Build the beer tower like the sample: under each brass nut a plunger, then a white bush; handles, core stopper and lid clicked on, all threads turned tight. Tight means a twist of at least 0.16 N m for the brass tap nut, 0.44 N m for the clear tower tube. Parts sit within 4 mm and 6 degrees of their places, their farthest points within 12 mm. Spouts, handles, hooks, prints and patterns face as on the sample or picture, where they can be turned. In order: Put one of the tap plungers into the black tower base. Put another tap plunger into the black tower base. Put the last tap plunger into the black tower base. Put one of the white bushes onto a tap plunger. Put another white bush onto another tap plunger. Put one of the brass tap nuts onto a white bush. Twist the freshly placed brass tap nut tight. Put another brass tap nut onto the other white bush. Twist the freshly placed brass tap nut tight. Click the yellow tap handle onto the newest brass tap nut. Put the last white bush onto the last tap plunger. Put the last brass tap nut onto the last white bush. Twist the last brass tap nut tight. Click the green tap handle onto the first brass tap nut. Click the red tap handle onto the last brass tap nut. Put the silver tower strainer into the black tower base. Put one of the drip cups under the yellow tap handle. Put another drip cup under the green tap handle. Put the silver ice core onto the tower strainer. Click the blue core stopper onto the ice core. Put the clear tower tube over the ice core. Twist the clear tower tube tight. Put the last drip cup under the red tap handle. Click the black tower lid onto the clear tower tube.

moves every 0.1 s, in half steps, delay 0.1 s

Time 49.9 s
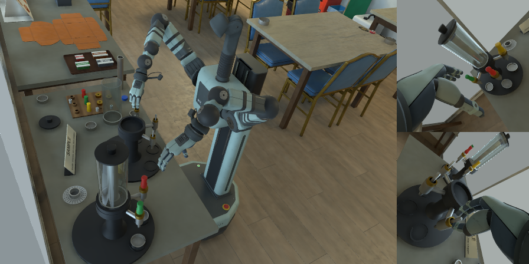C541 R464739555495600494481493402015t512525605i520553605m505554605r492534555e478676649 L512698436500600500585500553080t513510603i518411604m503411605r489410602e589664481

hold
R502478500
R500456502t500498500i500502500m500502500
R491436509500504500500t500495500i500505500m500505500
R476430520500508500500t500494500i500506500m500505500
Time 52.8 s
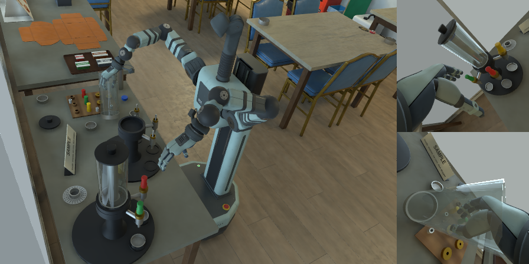C541 R418760611500600498416499446026t513520604i520559605m505558605r492534555e483701676 L511698436500600500585500553080t513510603i518411604m503411605r489410602e589664481

R504502500m500501500
R502498498t500504500i500497500m500496500
R502490494t500505500i500496500m500495500
R505484490i500496500m500495500e496500498
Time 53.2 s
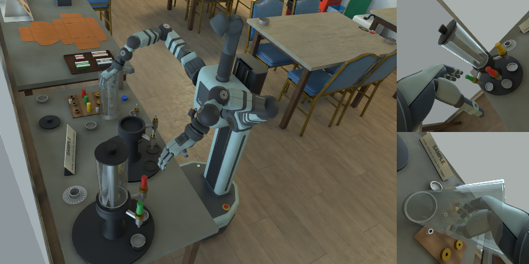C541 R419760611499600499415499447023t513521604i520558605m505557605r492534555e483701676 L511698436500600500585500553080t513510603i518411604m503411605r489410602e589664481

R507478487t499500500i500499500m500499500e494498496
R512476481t500504499i500498500m500498499r500500499
R512474475m500498499r500500498
R512476471
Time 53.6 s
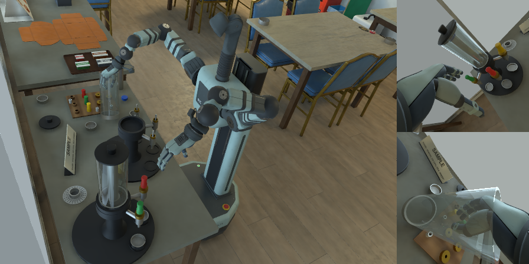C541 R420756608499600499415498447016t513525604i520555605m505553605r492534555e482699675 L511698436500600500585500553080t513510603i518411604m503411605r489410602e589664481

R511478469r500500498
R513482469500498500500t500501500i500499500m500499500r500500498
R515486467t499498501m500501501r500500502
R515488469t499500500m500500501
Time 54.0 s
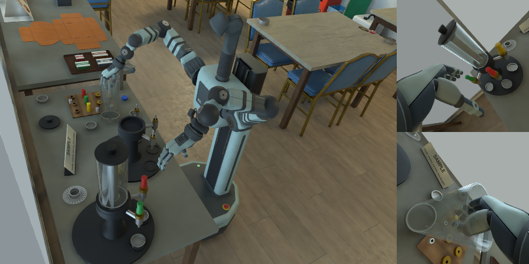C541 R422752601498600499416498446012t513528604i520553605m505551604r492534552e480693670 L511698436500600500585500553080t513510603i518411604m503411605r489410602e589664481

R512490471t499498501m500501501r500500502
R512492471m500501500r500500502
R512492473
R512492477r500500502
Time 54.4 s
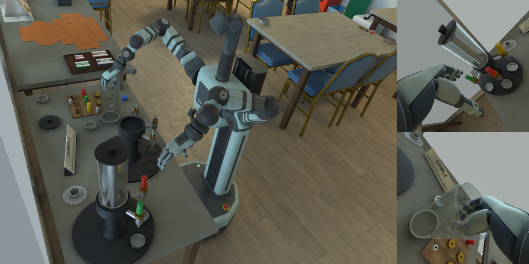C541 R424750595498600499416498446014t512526605i520553605m505552605r492534555e479689666 L511698436500600500585500553080t513510603i518411604m503411605r489410602e589664481

R512492479r500500501
R512492481r500500499
R511494483r500500499
R507496491
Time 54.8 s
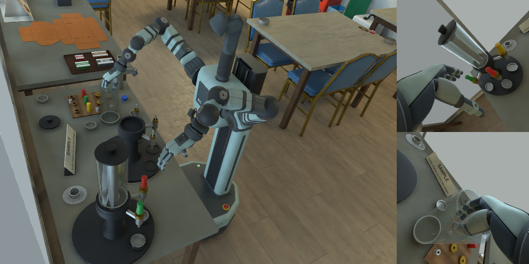C541 R426748590498600499416498446014t512526605i520553605m505553605r492534556e478686663 L511698436500600500585500553080t513510603i518411604m503411605r489410602e589664481

hold
L502498502
hold
R502496502
R502478500
R502460500
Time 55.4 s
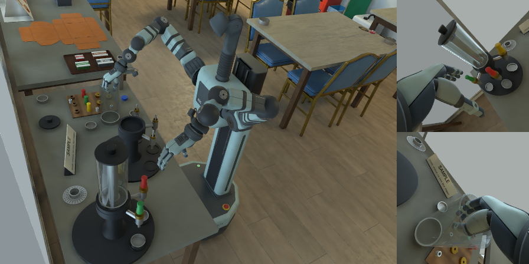C541 R427748589498600499416498446014t512526605i520553605m505553605r492534555e479685663 L511698436500600500585500553080t513510603i518411604m503411605r489410602e589664481

R502448500
R504444502
R504444502
R502444504t500499500i500501500m500501500
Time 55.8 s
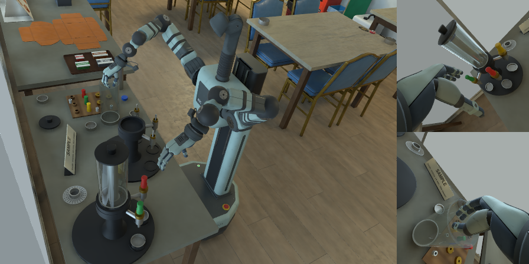C541 R427737589498600498416498446014t512526605i520553605m505553605r492534555e481681662 L511698436500600500585500553080t513510603i518411604m503411605r489410602e589664481

R499448514500504500500t500495500i500505500m500505500
R494456530500508500500t500494500i500506500m500506500
R487472561500512500500e512512525
R481490589500518500500e511530539
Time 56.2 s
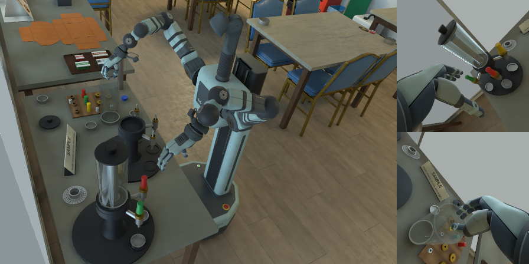C541 R426727593498600498414498449023t512521605i520558605m505557605r492534555e484679664 L511698436500600500585500553080t513510603i518411604m503411605r489410602e589664481

R478524594500522498500
R481556587502524498500
R487584565502522498500
R493598542500520500500e488570527
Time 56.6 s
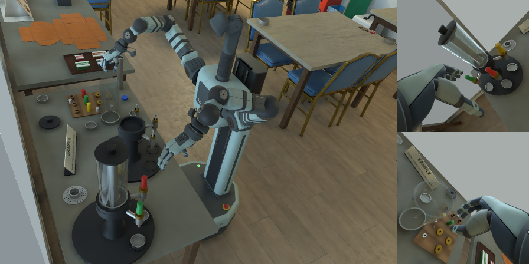C541 R422734611499600499407499463026t512520605i520559605m505559605r492534555e485690673 L511698436500600500585500553080t513510603i518411604m503411605r489410602e589664481

R496606524500518500500e483566517
R499610512500518500500e483550507
R502610500502514500500e482532497
R505610490500512500500e479520486
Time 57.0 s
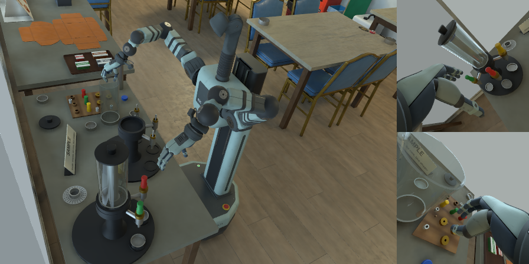C541 R421757616500600499403500476026t512520605i520559605m505559605r492534555e482701676 L511698436500600500585500553080t513510603i518411604m503411605r489410602e589664481

R507610487500512500500e476504478
R505602486500510500500e470500469
R505582490500506500500e472504472
R502558494498504500500e481514484
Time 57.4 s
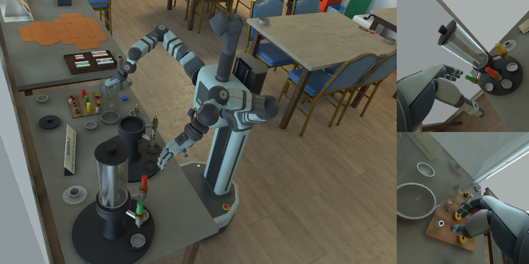C541 R421779613500600500401500483026t512520605i520559605m505559605r492534555e477702670 L511698436500600500585500553080t513510603i518411604m503411605r489410602e589664481

R502530498e491506491
Re496502496
hold
hold
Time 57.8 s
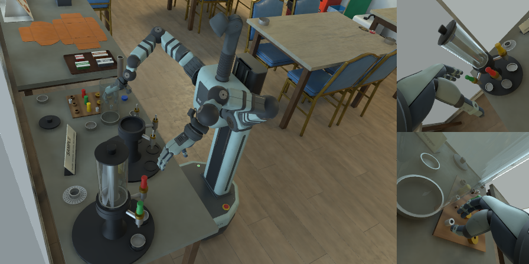C541 R422785613500600499401500485026t512520605i520559605m505559605r492534555e476703670 L511698436500600500585500553080t513510603i518411604m503411605r489410602e589664481

hold
R502498500
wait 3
R504510498
R504524496
R504530498
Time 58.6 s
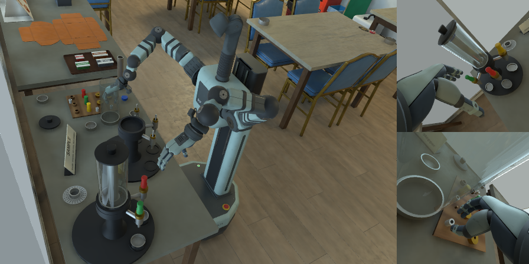C541 R422786613500600499401500484026t512520605i520559605m505559605r492534555e475703669 L511698436500600500585500553080t513510603i518411604m503411605r489410602e589664481

R502526500
R502516500
hold
hold
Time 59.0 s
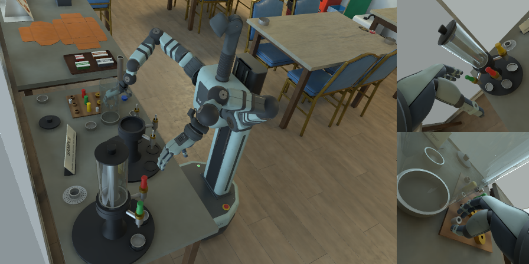C541 R422791612500600500401500485026t512520605i520559605m505559605r492534555e474704668 L511698436500600500585500553080t513510603i518411604m503411605r489410602e589664481

Rt501503500i500499500m500498500
Rt501507500i500495500m500495500
R500500500
Rt500505500i500495500m500495500
Rt500505500i500495500m500495500
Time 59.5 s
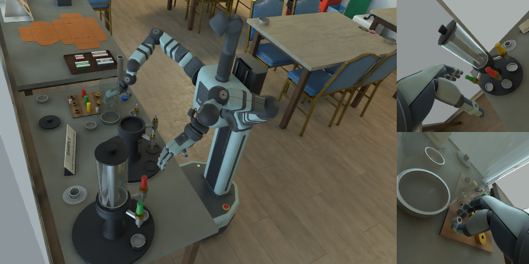C541 R422791612500600499401500485016t513526605i520555605m505555605r492534555e474704668 L511698436500600500585500553080t513510603i518411604m503411605r489410602e589664481

Rt500505500i500495500m500495500
Ri500495500m500495500
Rt500503499i500499500m500498499
Rt500507497i499499499m500497498r500500499
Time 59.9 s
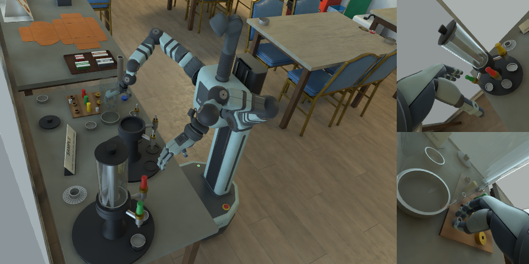C541 R422791612500600499401500484010t513528605i520550605m505551606r492534555e474704668 L511698436500600500585500553080t513510603i518411604m503411605r489410602e589664481

Rt501512495i499497498m500495497r500500497
hold
Rt500510497i499496499m500493497
Rt499506499i500497500m500494498r500500498
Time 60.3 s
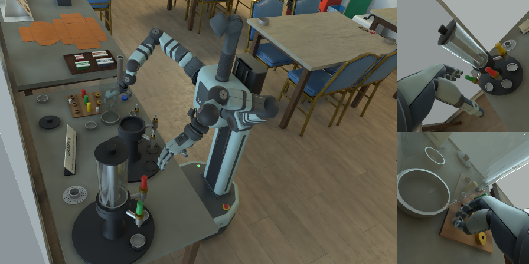C541 R422791612500600499401500484007t514531604i520550605m505552605r492534553e474704668 L511698436500600500585500553080t513510603i518411604m503411605r489410602e589664481

Rr500500498
Rt499506498i500498499r500500498
R502496502t499507498r500500498
R502480502
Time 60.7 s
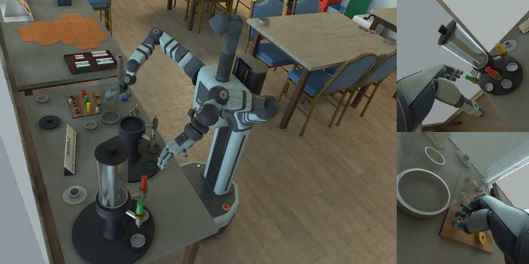C541 R422791612500600499401500484008t513529605i520549605m506551606r492534551e474704668 L511698436500600500585500553080t513510603i518411604m503411605r489410602e589664481

R502460502r500500498
R502434502502498500500
R500414504502496500500
R497400508500492500500r500501499
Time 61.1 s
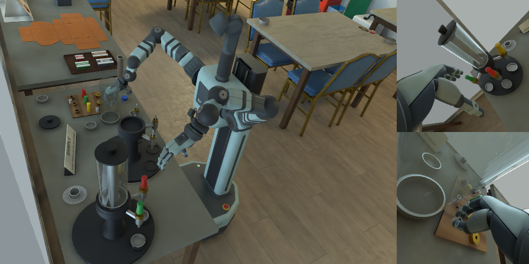C541 R422782613500600500401500483008t513529605i520549605m506551606r492534549e477701670 L511698436500600500585500553080t513510603i518411604m503411605r489410602e589664481

R497392512500486500500e528496528
R497386514500480500500
R497388512500476500500t500509497m499494497r500501499e521494518
R499386506502470500500t500508498m499495498e513486507
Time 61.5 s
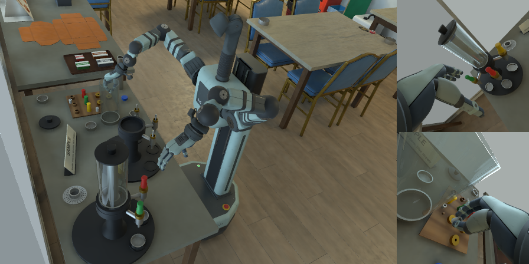C541 R421759615500600499404500472008t513529605i520549605m506551606r492535548e483700676 L511698436500600500585500553080t513510603i518411604m503411605r489410602e589664481

R506390499502468500500i500499500
R515394483500466500500
R525402470500464500500
R534416455500462500500
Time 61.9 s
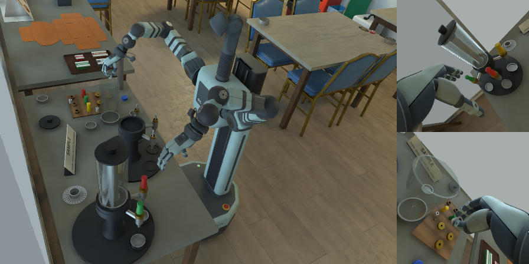C541 R422737613500600499413500451008t513530605i520550605m505551606r492536547e485694675 L511698436500600500585500553080t513510603i518411604m503411605r489410602e589664481

R543426441502462500500
R552438428500464500500
R557448420500466500500
R559458417500468500500t499506497m500494497
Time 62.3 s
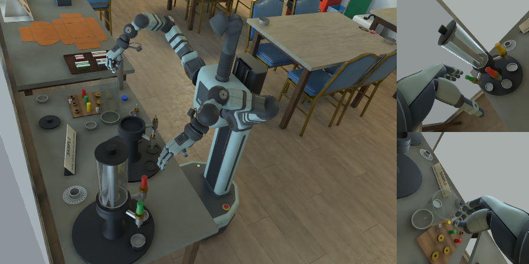C541 R431722600500600500429500429008t513530605i520550605m505551606r492536547e486683669 L511698436500600500585500553080t513510603i518411604m503411605r489410602e589664481

R561466413500470500500e483472458
R564472411500472500500e480476456
R564478411498474500500
R564482409498474500500
